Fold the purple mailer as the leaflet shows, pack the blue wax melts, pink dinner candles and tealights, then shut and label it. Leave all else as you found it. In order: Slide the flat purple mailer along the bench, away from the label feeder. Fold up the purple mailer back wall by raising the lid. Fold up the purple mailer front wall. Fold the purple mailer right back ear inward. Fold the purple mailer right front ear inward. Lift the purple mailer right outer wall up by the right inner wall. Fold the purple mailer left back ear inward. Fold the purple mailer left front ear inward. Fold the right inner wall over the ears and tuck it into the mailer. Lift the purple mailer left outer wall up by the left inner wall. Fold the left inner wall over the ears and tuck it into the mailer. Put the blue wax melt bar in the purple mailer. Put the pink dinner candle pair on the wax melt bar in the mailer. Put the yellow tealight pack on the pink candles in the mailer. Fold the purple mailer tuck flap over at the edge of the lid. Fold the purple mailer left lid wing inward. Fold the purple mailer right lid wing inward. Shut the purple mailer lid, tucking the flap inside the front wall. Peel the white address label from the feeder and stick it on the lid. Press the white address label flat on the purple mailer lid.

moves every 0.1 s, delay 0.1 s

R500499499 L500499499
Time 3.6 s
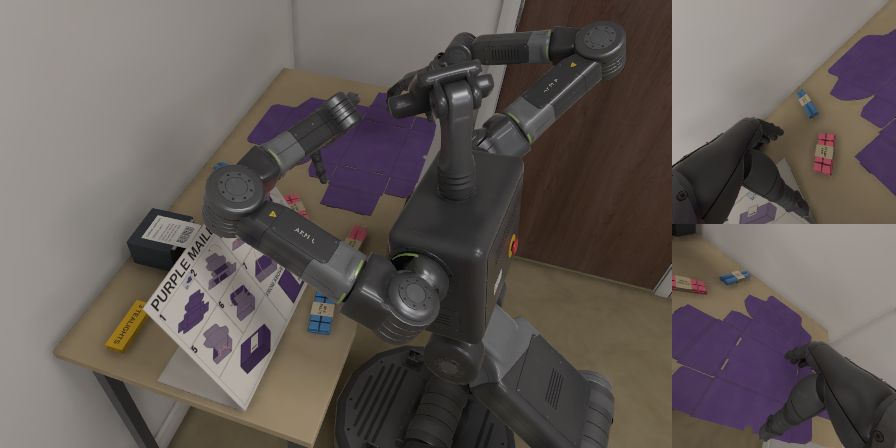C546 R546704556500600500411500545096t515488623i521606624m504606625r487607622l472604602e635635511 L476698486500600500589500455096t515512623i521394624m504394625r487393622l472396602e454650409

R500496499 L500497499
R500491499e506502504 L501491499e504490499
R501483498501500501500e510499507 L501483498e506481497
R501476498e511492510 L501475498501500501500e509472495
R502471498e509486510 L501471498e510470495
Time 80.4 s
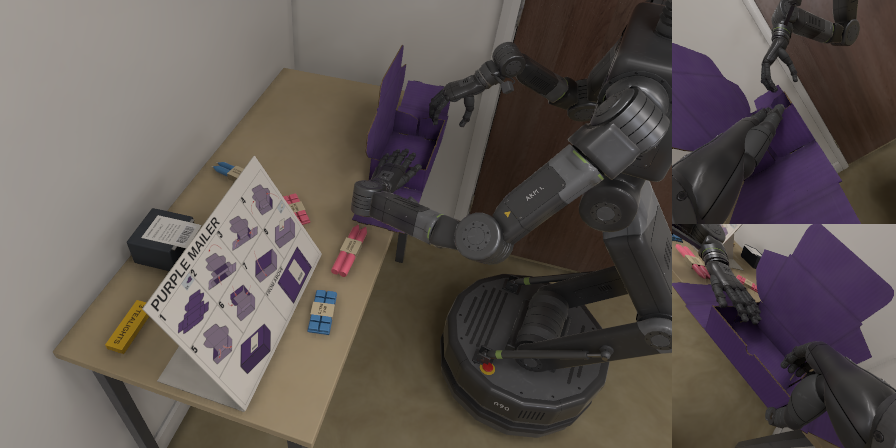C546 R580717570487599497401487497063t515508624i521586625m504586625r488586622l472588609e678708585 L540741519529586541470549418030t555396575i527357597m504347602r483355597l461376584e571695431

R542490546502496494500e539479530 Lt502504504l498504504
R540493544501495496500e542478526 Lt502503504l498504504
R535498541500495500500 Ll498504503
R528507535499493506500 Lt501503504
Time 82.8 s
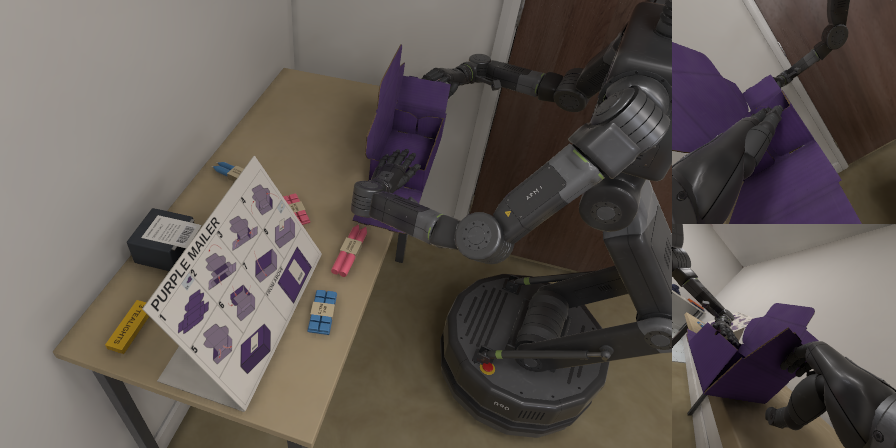C546 R565722595435557449456418465061t515508624i520582625m504586625r488586622l473588609e666706587 L541741518530586541470549418028t552395574i527357597m504347602r483355597l460378586e571694431

R480488465502496503500i501504500e492504491 Ll499502503
R483491466508494499500i501505500 Lt497502504l499502503
R485495469514492496500 Lt498502504l499501502
R487502471520491493500 Lt499503504
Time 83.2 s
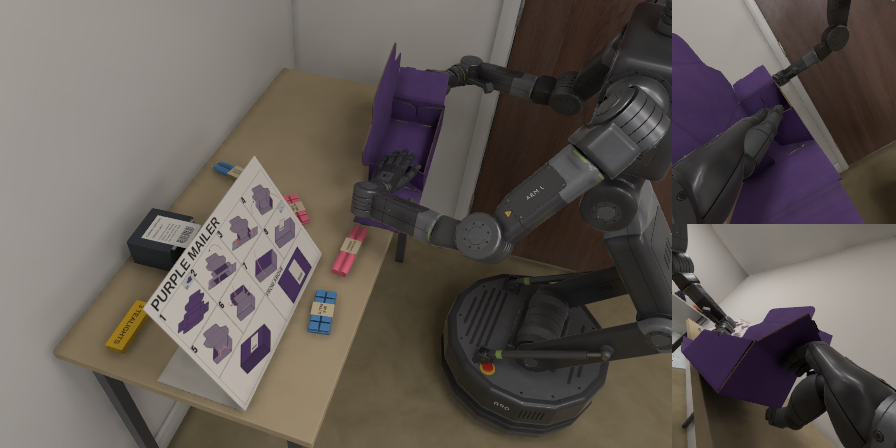C546 R559717585437559449459420457063t515508624i518588625m504585625r488586622l473588609e663706586 L541741518530586541470549418029t554396573i527357597m504347602r483355597l460379588e571695432

R489507474524490492500 Lt499503505l500501501
R491511478527491491500i505499500 L501510500t499503506
R492513480528491491500i506499501 Lt490500507l500500499
R493514482529491493500 Lt485499508
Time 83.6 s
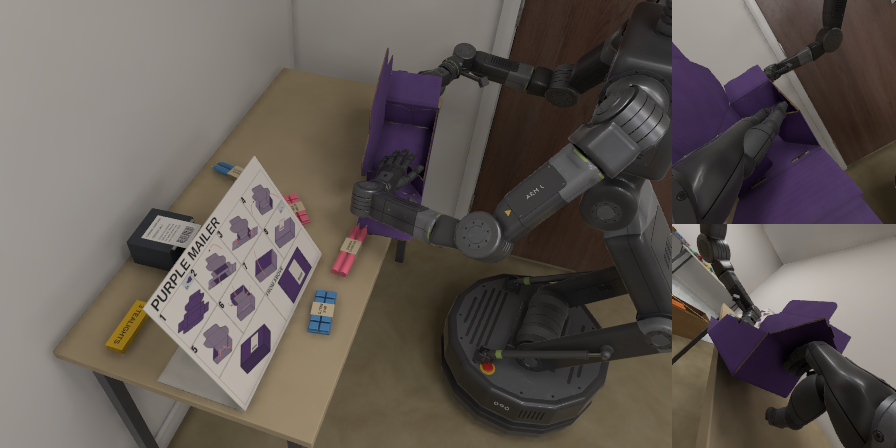C546 R556719581447577464458440432060t515508624i518583624m503583625r488586622l473588609e660702591 L541740518531586541470550418032t564399572i527357597m504347602r483355597l460380589e571694432

R495517484529491496500i506504501m502504500 Lt485499508l501499499
R496523485529490500500i505508501m502505500 Lt488500508l501498498
R497526486526490502500i506511501m502507500 Ll501498498
R497519488517493502500i505512501m502509500 Ll500498498
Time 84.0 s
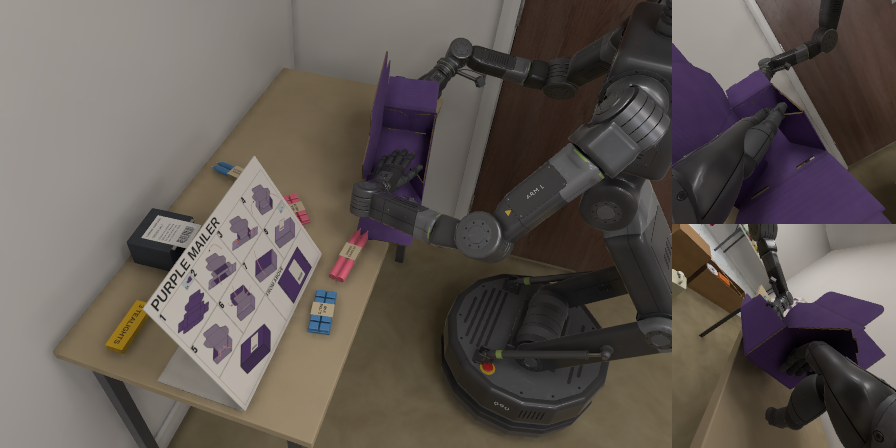C546 R555727579451586486465466413058t515508624i523582626m504581625r488586622l473588609e658700594 L540740518530586541471550418030t554397576i527357597m504347602r483355597l460378586e571694431

Ri503510500m501510500 Lt495502504l500498498
Ri502507499 Lt498502503l500499498
Rm500509500 Lt498501502l500498498
Ri501506499m500510500 Lt499500501l500499499
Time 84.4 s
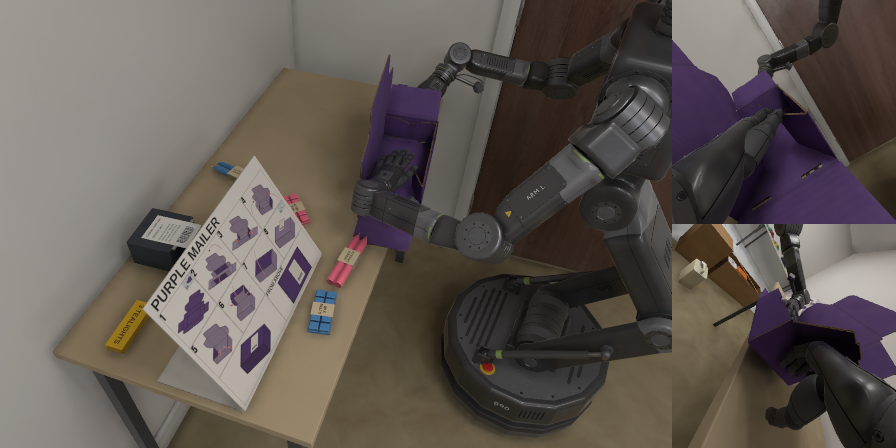C546 R555728579450586490468471410061t515508624i525586626m505583625r488585622l473588609e658700594 L540740518528587541470548417031t549397579i527357597m504347602r483355597l460376584e571694431

Ri500506499r499502499
R500502498500500498500i499506499 Lt500499500l500501501
R503505504497500497500i498505499m499510500 Lt501500499l500502502
R506508510495501496500 Lt503500498
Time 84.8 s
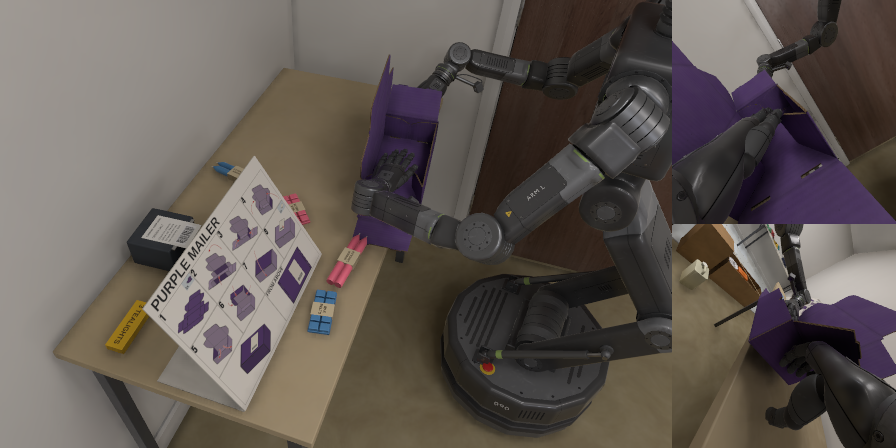C546 R555729580451587489467470410064t515508624i524589625m505586625r487587621l473588609e658699594 L540741518527587541470548417029t548396578i527357597m504347602r483355597l460377585e571694430

R508508514494501496500i497502500m499508500 Lt502500498l499500499
R509506516492502497500i498497500r500499500 Lt505501498l499500499
R510504517490504497500i498495501m500503500 Lt504500499
R510503515486505498500m500500499 Lt503500499
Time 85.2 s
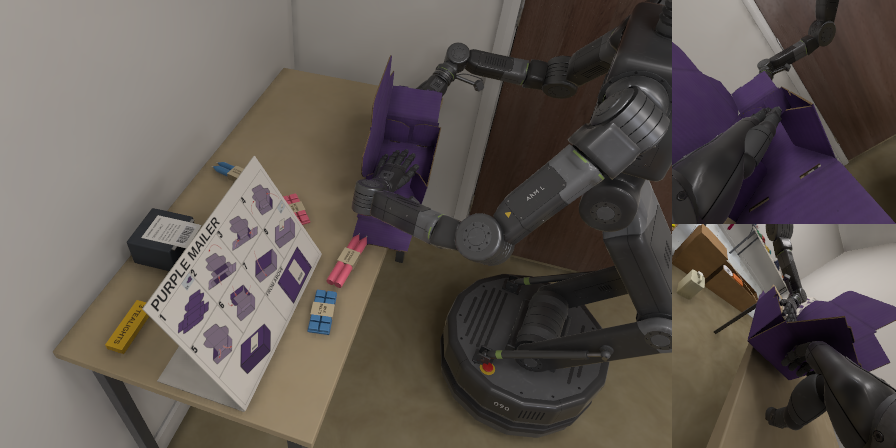C546 R558732585455587481464463415067t515508624i521588625m504592626r487586621l473588609e659699595 L540741519527588540469547417028t550395575i527357597m504347602r483355597l460377584e571694431

R510501514483507498500i500497500m500499499 Ll501500500
R510500512481508499500m500498500 Lt501501500
R510499512480509498500m500497500 Lt501501500l501500501
R510498509480508500500m500496500 Lt499500501l500500501
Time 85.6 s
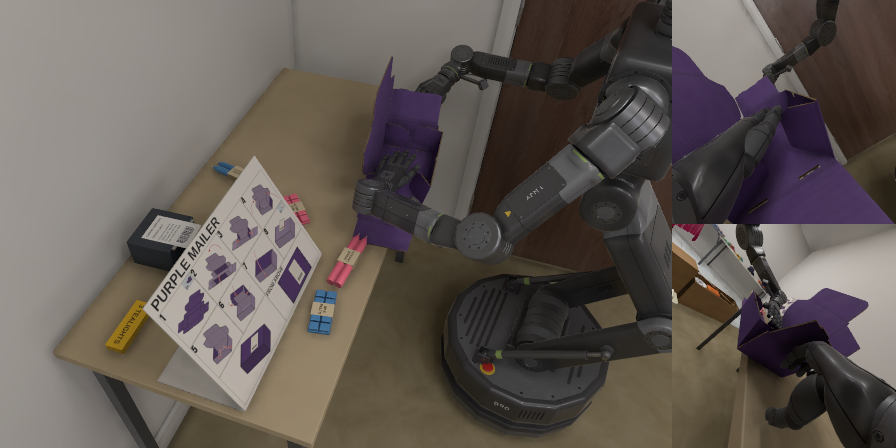C546 R563732590454582466455445430065t515508624i521585625m504590625r487586621l473588609e662701594 L541741519527588539469546417028t551395574i527357597m504347602r483355597l460377584e571694431

R509495506481508502500m500496500
R509494503481507505500 Lt499500501
R509492502481508506500
R506494501486506505500 Lt500501501
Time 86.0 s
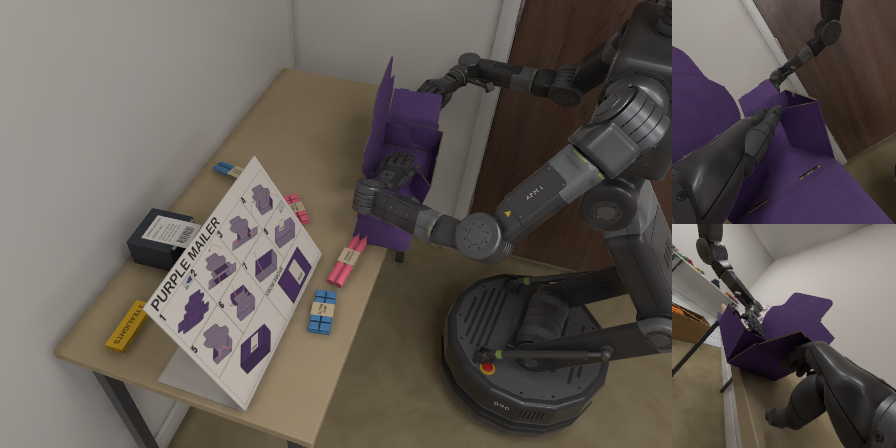C546 R566729591446568451452427451063t515508624i521585625m504586625r487586621l473588609e665704590 L541741519527588539469546417028t550394574i527357597m504347602r483355597l460377585e571694431

R503497500493503502500 Lt502501501
hold
hold
Lt500501501
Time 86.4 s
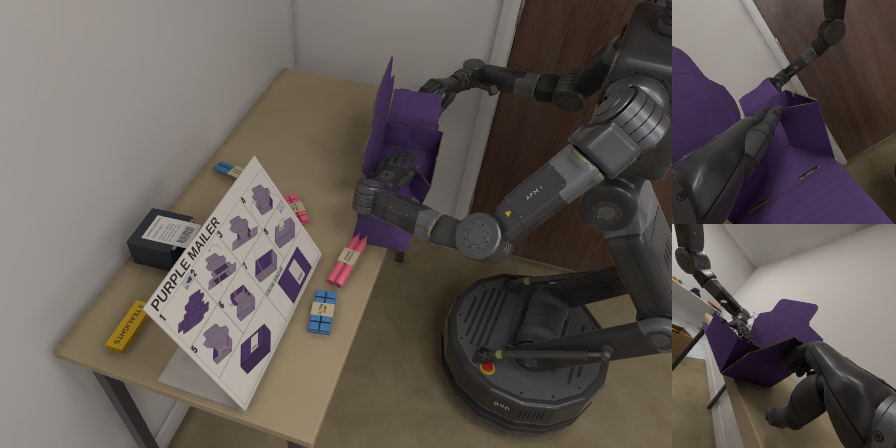C546 R567728591443564449453423457063t515508624i521585625m504586625r487586621l473588609e666705588 L541741519527588539469546417028t551394574i527357597m504347602r483355597l460377585e571694431

Lt500501501
R499500499
R500499498 Lt502501501
Lt501501501
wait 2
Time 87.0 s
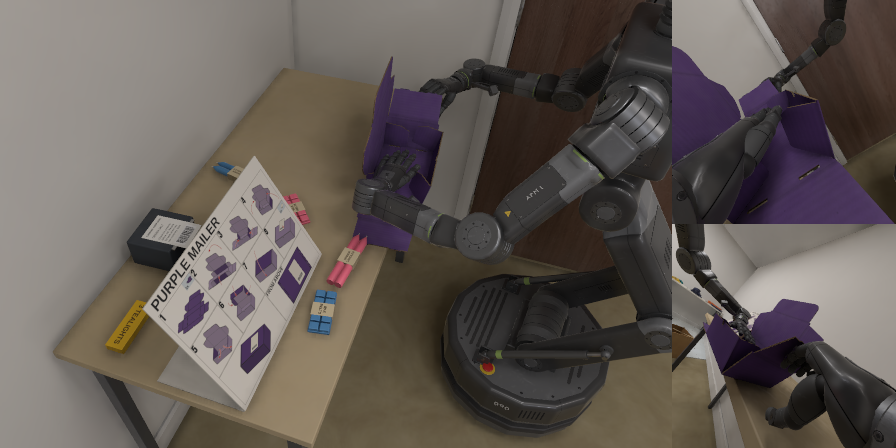C546 R567728591443564449453423457063t515508624i521585625m504585625r487586621l473588609e667705588 L541741519527588539469546417028t550395574i527357597m504347602r483355597l460377585e571694431

L499508495499500498500t500501501
L498509492500500499500
L496509489500499500500
L496509488500499500500t502501502
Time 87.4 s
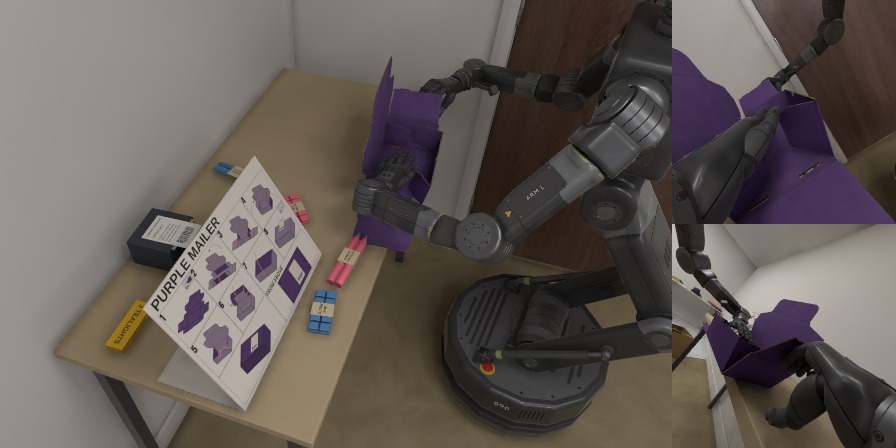C546 R567728591443564449453423457063t515508624i521585625m504585625r487586621l473588609e667705588 L540742518525588540468546417027t547394573i527357597m504347602r483355597l460377585e572694430

L496509488500500501500t504502502
L496509489500500501500t503502503
L496508491
hold
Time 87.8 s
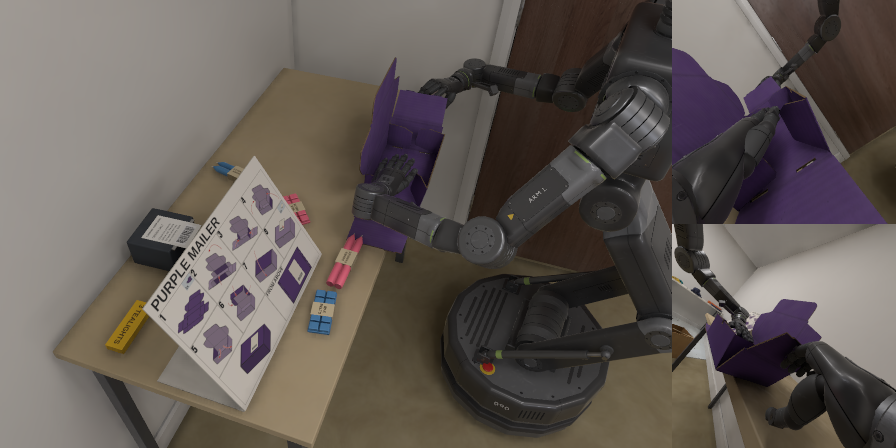C546 R567728591443564449453423457063t515508624i521585625m504585625r487586621l473588609e667705588 L538742515522589541467546418026t546393573i527357597m504347602r483355597l460377585e572694428

hold
hold
R501497498499502501500 L500507498500501500500t505504504
R503493498498504501500 L499507498501501501500t506504504
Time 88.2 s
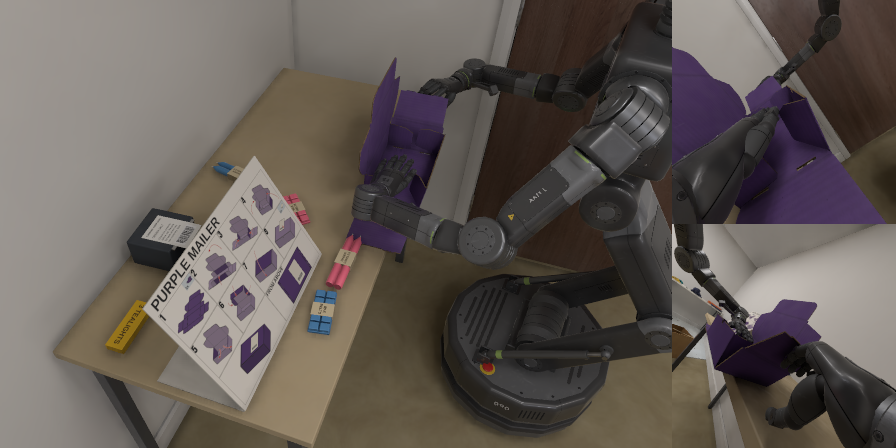C546 R567728591443564449453423457063t515508624i521585625m504585625r487586621l473588609e667706588 L538742515521589541467546418026t546393573i527357597m504347602r483355597l460377585e572694428

R504491497498505502500 L498507498501501502500
R505491497499505502500e516504496 L499506498501500502500
R503494498 L500506498500500502500
hold
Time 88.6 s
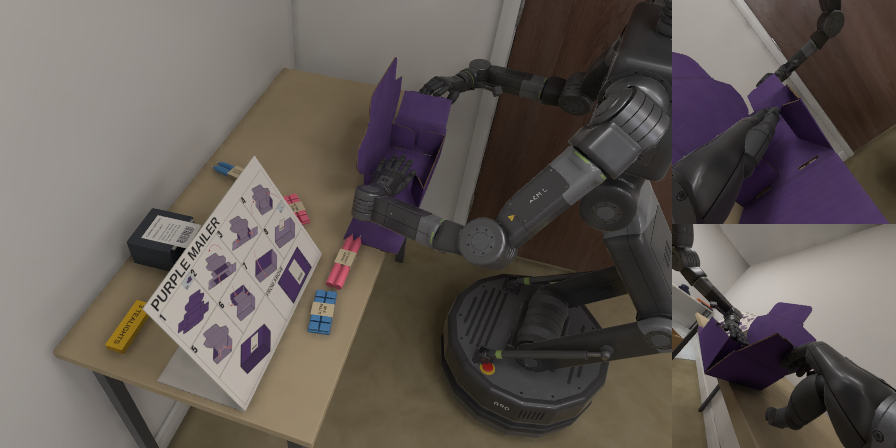C546 R569725590438562451452421461063t515508624i521585625m504585625r487586621l473588609e672707586 L537742515518589543465546418027t547394574i527357597m504347602r483355597l460377585e573694427

Lt506504504
hold
hold
R500496491499503501500 L501506498
R500492484498504502500 L501505499500501501500
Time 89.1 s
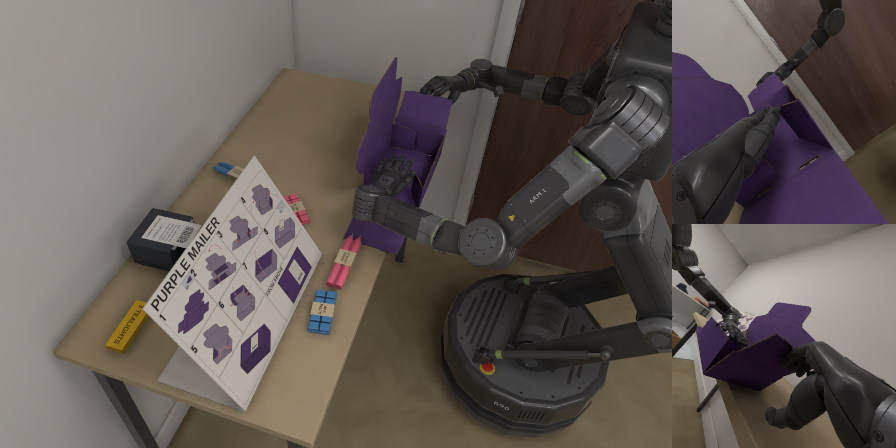C546 R568725590438562451452421462063t515508624i521585625m504585625r487586621l473588609e673708586 L537742515518589542465546418027t547394574i527357597m504347602r483355597l460377585e573694427

R496488479497504503500 L501505499t507504503
R490486481
R486486481498500502500
R485488480498499502500
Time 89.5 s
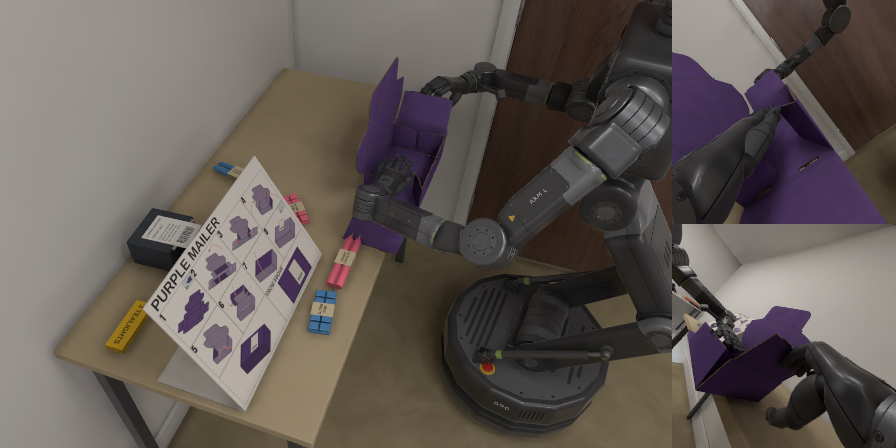C546 R566720583434558452453419466062t515508624i521585625m504585625r487586621l473588609e674710581 L537742515518589543465546419028t548394574i527357597m504347602r483355597l460377585e573694428

R486489479498499503500
R486490478499499503500
R486491477499498502500i500501500 Lt505503503
R487493478499498501500i500502501
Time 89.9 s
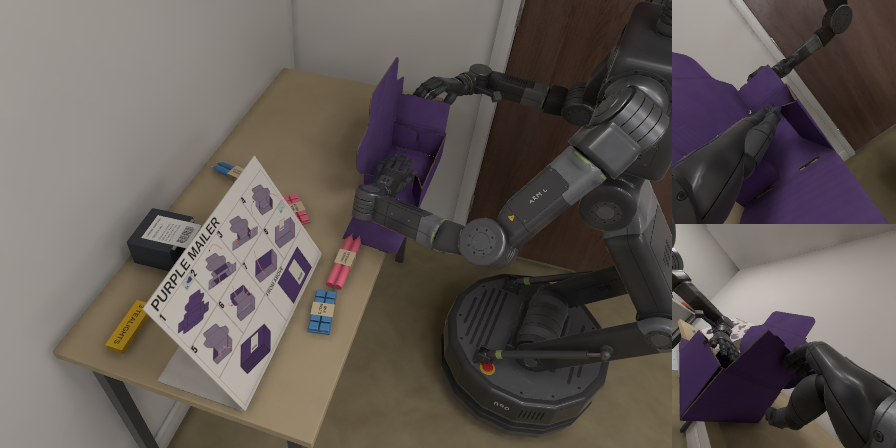C546 R561716575433555450456416467062t515508624i521585625m504585625r487586621l473588609e670711578 L537742515518589543465546419028t548394575i527357597m504347602r483355597l460377585e573694427

R491496485500498500500
R496498492
hold
hold
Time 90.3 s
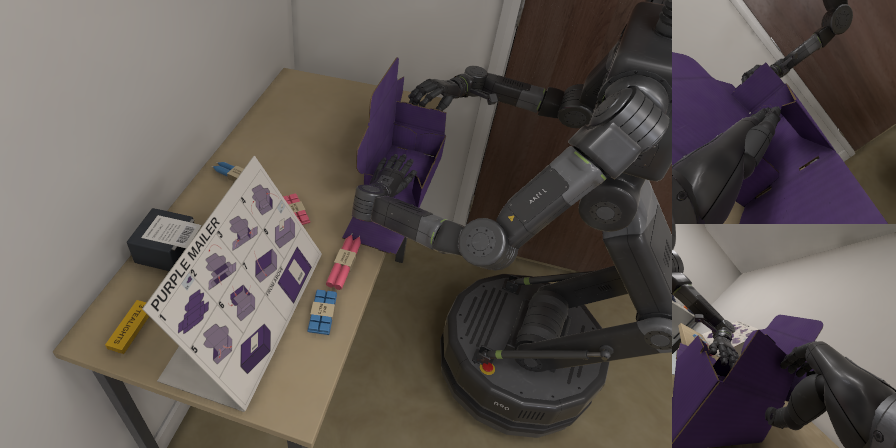C546 R558715570434555449457416466063t515508624i521585626m504585625r487586621l473588609e669711577 L537742515518589543465546419028t548394575i527357597m504347602r483355597l460377585e573694427

R500500500i500502499 Lt506503502
hold
R499500498
R496502489503499500500i500501500 L501505498499501499500t506504502
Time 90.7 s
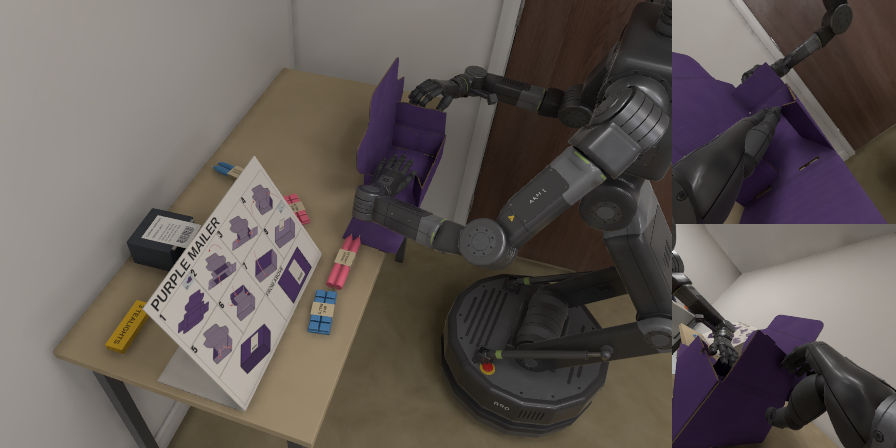C546 R558715570434555449457416466063t515508624i521586625m504585625r487586621l473588609e669711577 L537742515518589543465546419028t549394574i527357597m504347602r483355597l460377585e573694427

R493505479507498500500 L502506498
R490506475513495498500 L502506498499501498500
R490506478517493494500i501500500e491492516
R490506485521492492500 L501506498499500499500t507503503
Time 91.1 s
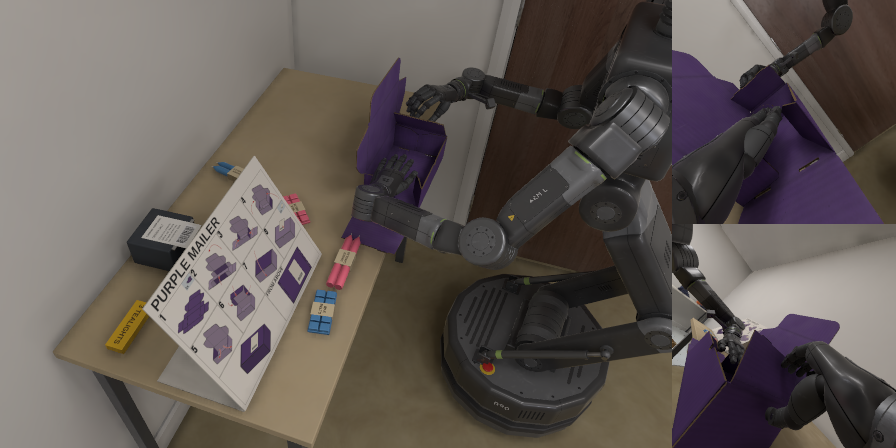C546 R555717563438563453457423453063t515508624i521586625m504585625r487586621l473588609e666711578 L537742515519589542465546419029t551396574i527357597m504347602r483355597l460377585e573694428

R492507489522493491500i501500500 Lt505502503
R494507491523494493500 Lt503502502
R495507492522494494500 Lt499502502
R495508494523494495500 Lt500502503
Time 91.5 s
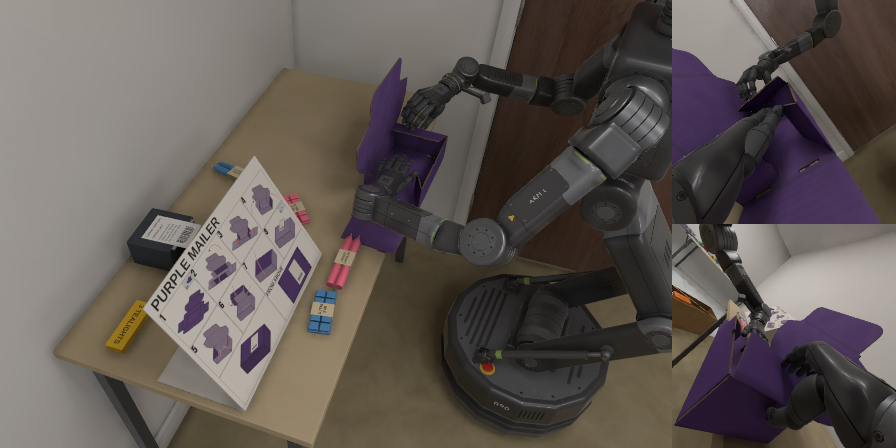C546 R553721560448580469456444430063t515508624i521586625m504585625r487586621l473588609e662706586 L537742515518589542465546418028t551395574i527357597m504347602r483355597l460377585e573695428

R495510496523494496500i500499500
R496516498523493500500t500501500 Lt501501503
R497520499521493503500
R498516500514495503500 Lt500502502
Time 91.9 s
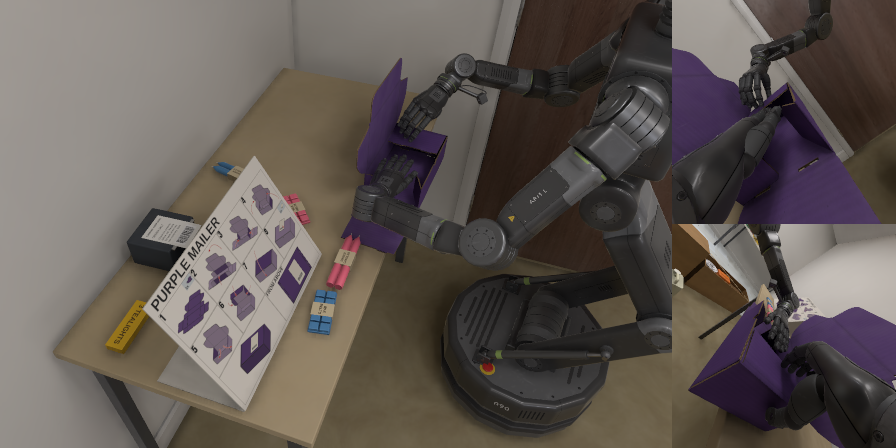C546 R552726559451587490462468413063t515508624i521586625m504585625r487586621l473588609e658702589 L537742515518589542465546418028t549394575i527357597m504347602r483355597l460377585e573695427

Lt502503502
Lt504503502
L501505499t504502501
R500500500500500500500i500499501 Lt503501501
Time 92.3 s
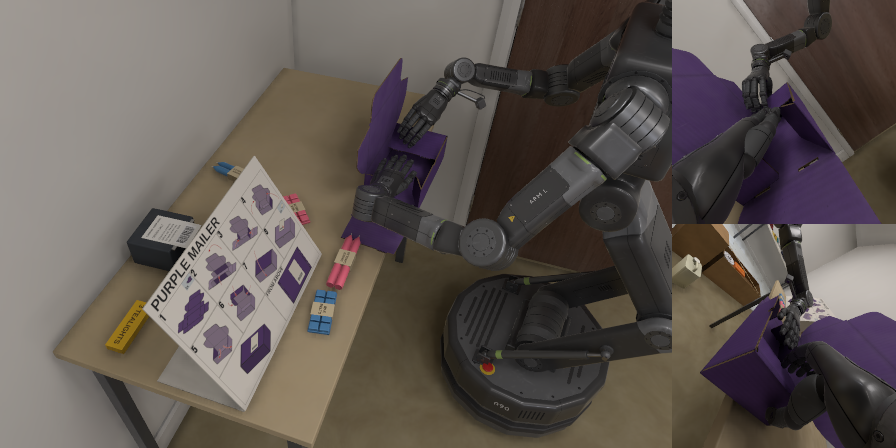C546 R552728559450586493464472411062t515508624i521586625m504585625r487586621l473588609e657702589 L537743515518589542465546418028t548395575i527357597m504347602r483355597l460377585e573695427

hold
Lt502501501
R500502500501500500500t500506500i500501500m500494500r501494501l500494500
R501504501503501500500t500512500i500502499m500489500r501488501l500489500 Lt502501501
R502507501505501500500t500512500m500488500r500488500l500489500
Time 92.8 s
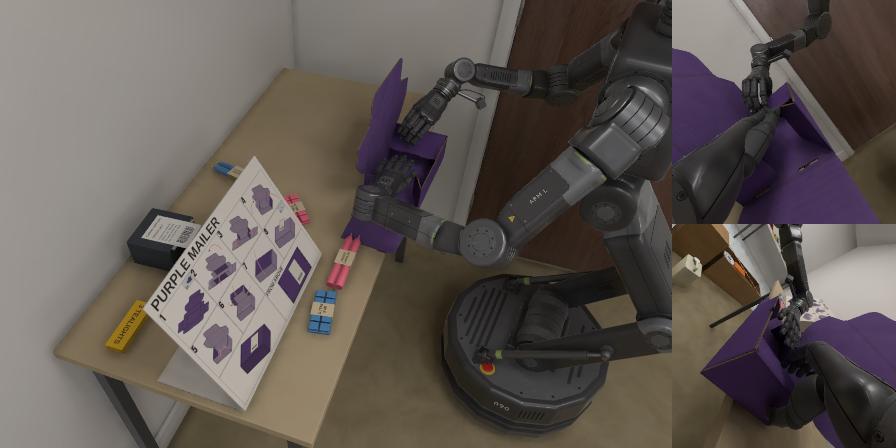C546 R552729559450586495464473411056t515513624i521587626m504580625r488581622l473582610e658702589 L537743515518589542465546418028t548394575i527357597m504347602r483355597l460377585e573695427

R503507501506502499500t500499500r500488500l500490500
R503508500506502499500t501504499i500496500m500498499r500502500l500502500
R503508500506502499500t501504500m500500499
R503507502505501499500
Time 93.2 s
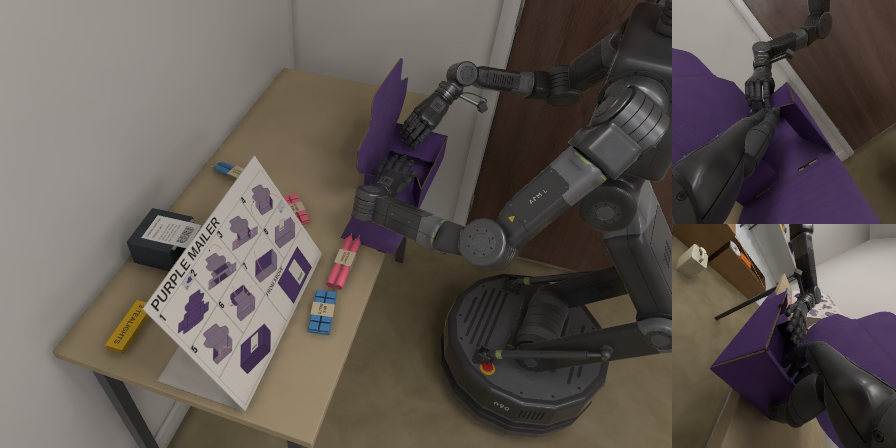C546 R553731560450587502461480410049t515517624i521584625m503578625r488576622l473578610e659703589 L537743515518589542465546418027t548394575i527357597m504347602r483355597l460377585e573695427

R502506503505501498500 Lt503501501
R502506503505500498500t501505499i500495500m501495499r500497500l500497500
R501506503505500498500t501505499m501495500l500496500
R501506503505500498500i500495500r500496500l500496500 Lt505502501
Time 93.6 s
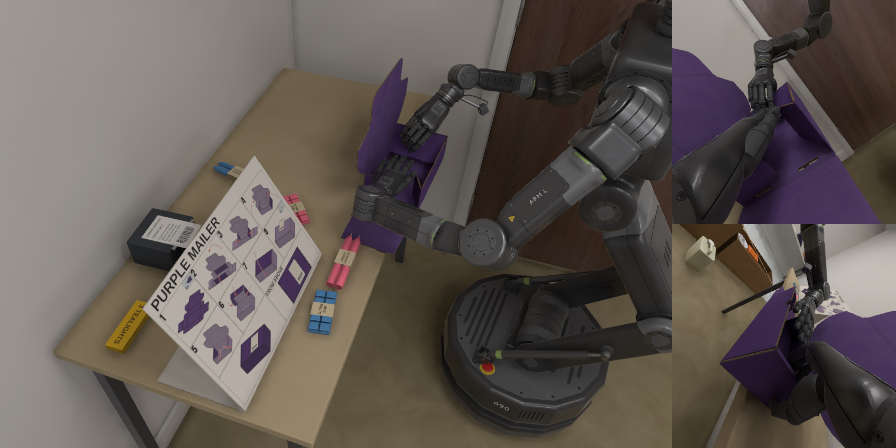C546 R554734561452587508461487409042t515522624i520581625m504576625r488575622l473577609e659703589 L537743515518589542465546418027t548394574i527357597m504347602r483355597l460377585e573695427

R501506503505500498500t500503500i500496500m500496500r500497500l500497500
R502506503504500498500t500503500i500497500m500496500r500497500l500497500 Lt506503501
R501507503t500503500i500497500 Lt506503501
R501508504502500499500t500504500i500497500m500496500r500498500l500498500 Lt507503501
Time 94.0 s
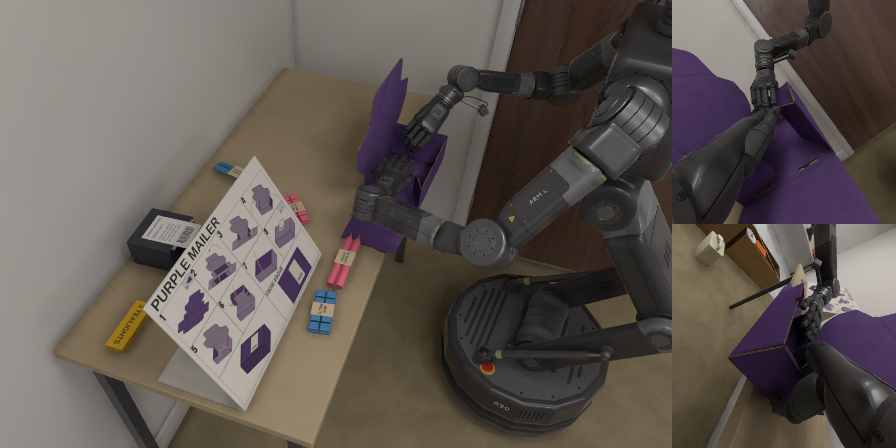C546 R554736562454588513460492409035t516525624i520578625m504573625r488572622l472574609e659702590 L537743515518589542465546418028t549394574i527357597m504347602r483355597l460377585e573695427

Rt500505500i500496500m500495500r500498500l500498500 Lt507503501
Rt500506499i500496500m500495500r500497500l500497500
Rt500506498i500495499m500494499r500497500l500497500
Rt500507498i500494499m500493499r500496500l500496500 L500500500500500500500
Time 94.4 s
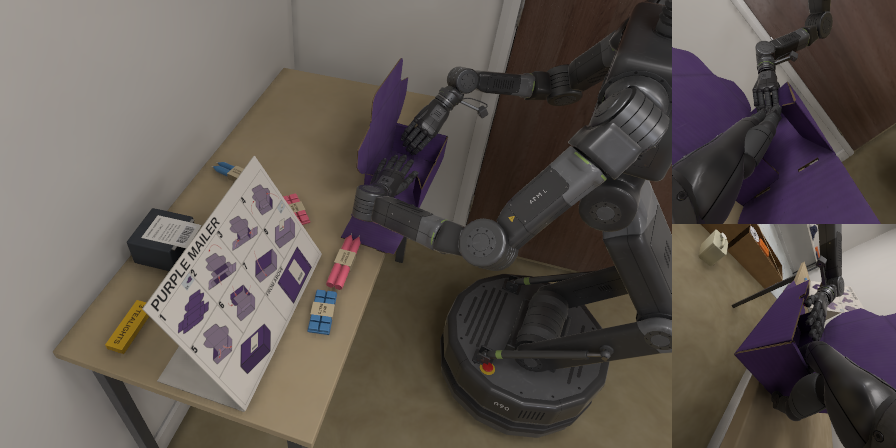C546 R555737563454588513460493408026t516531623i520574625m504571625r488569622l472571609e659703590 L537743515518589542465546418028t551395573i527357597m504347602r483355597l460377585e573695427

Rt500507498i500494499 Lt504502502
Rt500508498r500497499 Lt502502502
Rt501510497i500495499m501494498r500497499l500499500
Rt501512497i500494499m501493498l500499500 Lt500502502
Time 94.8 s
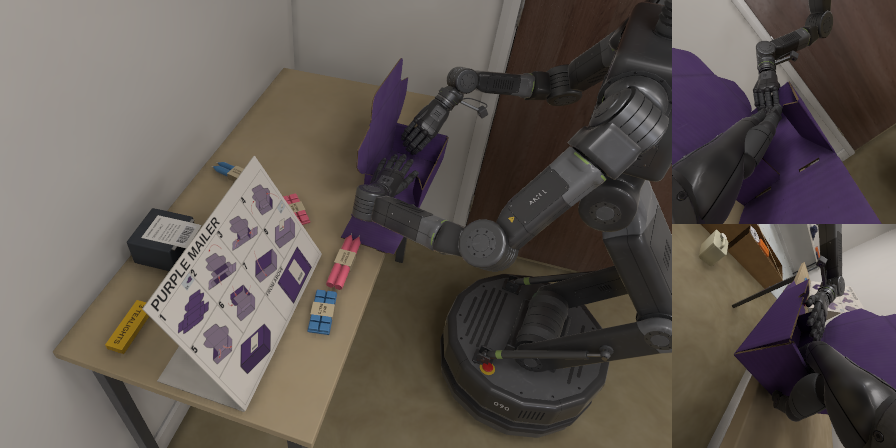C546 R554737563454588513461493408024t516531623i520571625m504569625r488567622l472568609e659703590 L537742515518589542465546418028t552395574i527357597m504347602r483355597l460377585e573695427

Rt501513496 Lt499501502
Rt501514496i500494499
Rt501515496i500493499m500492499l500499500 Lt500501502
R501501501t501516495i500492499m500492498 L501504499499501499500t500501502
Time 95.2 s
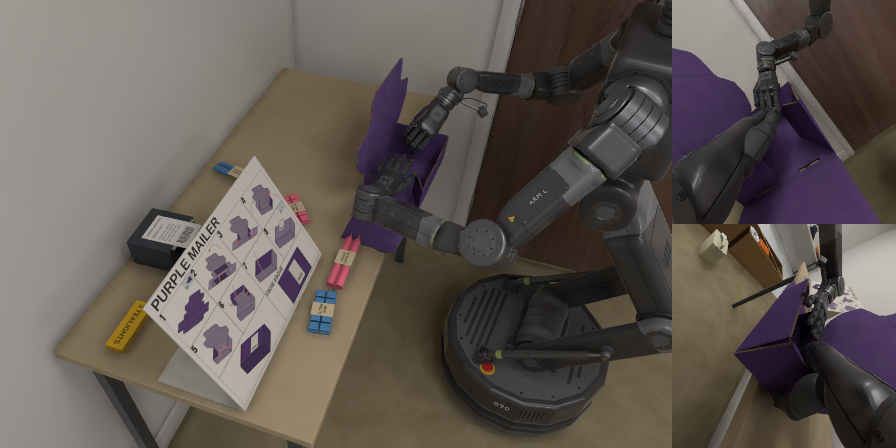C546 R554737563454588514460494408022t516532623i521571625m504568625r488566622l472567609e659702590 L537742515518589542465546418028t550395574i527357597m504347602r483355597l460377585e573695427

R502502502t501517494i500491498m500491497l500499500 L502506499499502498500t499500502
R502504503501500499500t501519493i500490498m500490497r500497499l500498500 L502507499
Rt502520493i500489498
Rm501489497 Lt502502501
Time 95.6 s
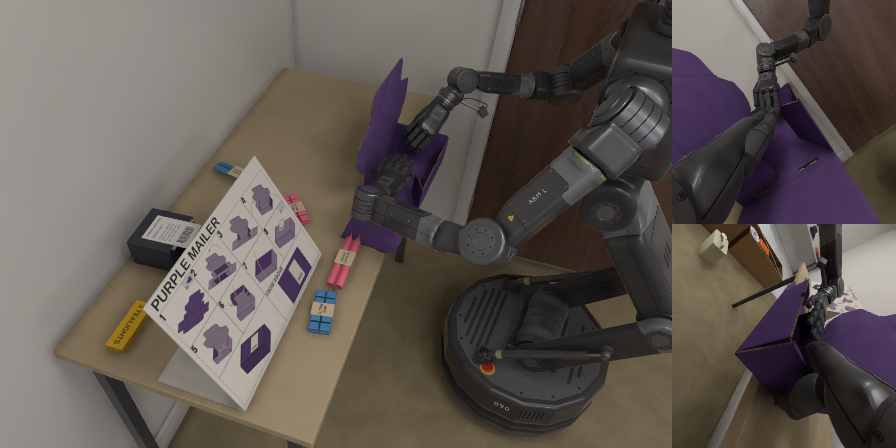C546 R555737563454588514461494408022t516533623i521571625m503569626r487566621l472565609e659702590 L537743515519589542465546419027t547393575i527357597m504347602r483355597l460377585e573694428

Rt502518494
Rt502516494i500490497m501490497
Rt501514496i500492498r500498500 Lt504502502
Rt501512496i500493498m500491497
Rt501511497i500493499m500491498 Lt503501502
hold
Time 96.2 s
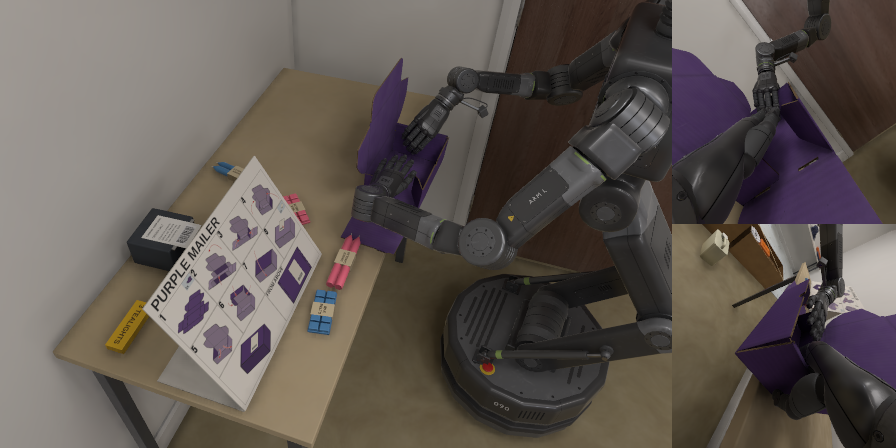C546 R555737563454588514461494408022t516533623i521571625m504569626r487567622l472565609e659702590 L537743515519589542465546419027t547394574i527357597m504347602r483355597l460377585e572695428

Rt502516494i500490498m501490497r501496499
R501503504t503527488i500484495m501487495r501495498 Lt503502501
R502502505t503529487i500483495m501486495 Lt504502501
R502501505 Lt505503501
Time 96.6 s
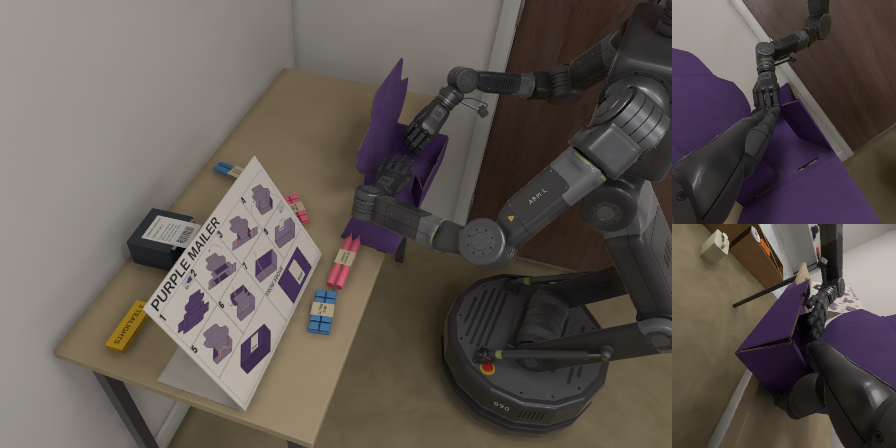C546 R555737563454588514461494408020t516534623i521570625m504568625r488566622l472565609e659702590 L537743515519589542465546419027t547394574i527357597m504347602r483355597l460377585e573695428

R502500505500501499500m500486496r500496499 Lt507503501
R501499504t502525489
R500497503t502524489i499486496m500487496r500496499l500498500 Lt506503502
R499496502 Lt504502502
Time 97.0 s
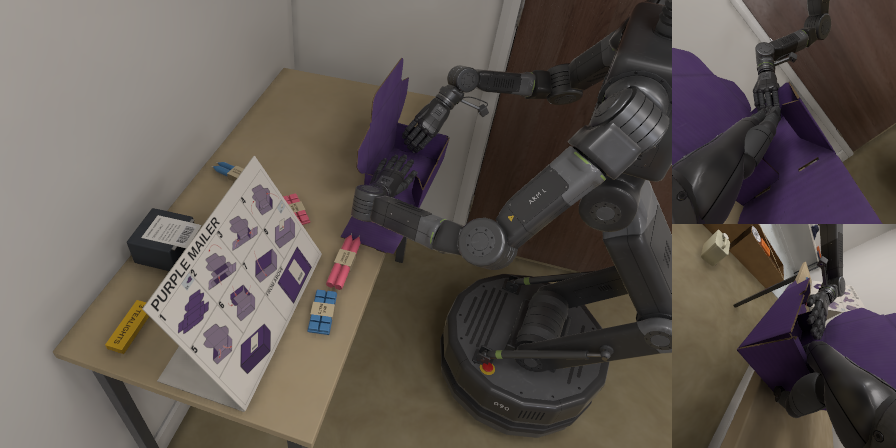C546 R555737564455588514460494408010t516539622i521565624m503564625r488564621l472565609e660702591 L537743515519589542465546419028t549394574i527357597m504347602r483355597l460377585e573695428

R499494501t502523489i499488497m501488496r500496499l500497500
R499494499m501489496r500498500 Lt502502503
R499494500t502522489l501497499 Lt501502503
Rt502523489i500490497m501488496r500498500l501497499
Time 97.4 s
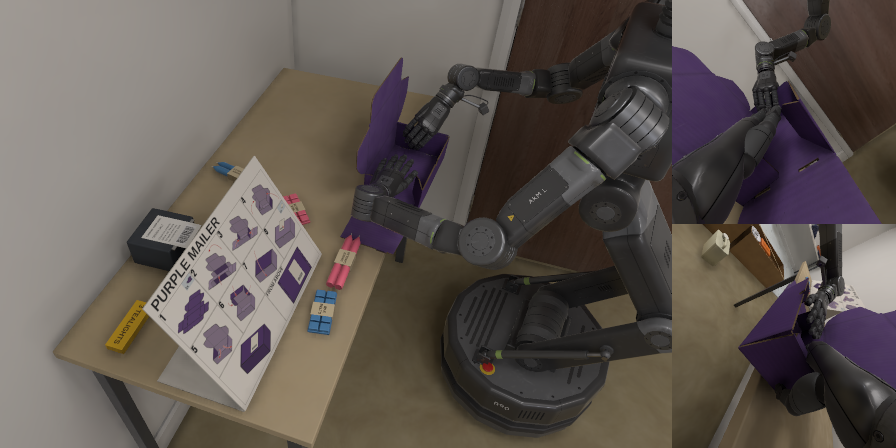C546 R555736565455588514460495408004t516541621i520560623m504561624r488562621l472563610e659702591 L537742515519589542465546419028t550394574i527357597m504347602r483355597l460377585e573694428

Rr500497499 Lt501502503
hold
Rt502525488i500490497l500498500 Lt501502503
hold
R499500500501501503500t501518492i500493498m500490496
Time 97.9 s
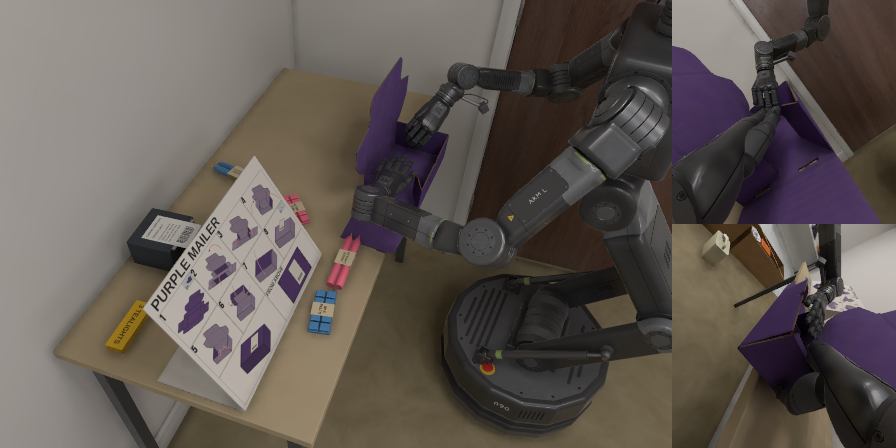C546 R555736565455588514460495408004t516541622i521560624m505560625r488562621l472563610e659702591 L537742515519589542465547419028t549394574i527357597m504347602r483355597l460377585e572694428

R499501501502501505500t500514495i500496499m500491497r500498500
R499503501503501507500t500510496i500497499r500499500
R498504501503501508500t499509497i500499500m500492498
R498507501502501507500t499507497i500499500m500493497r500498499
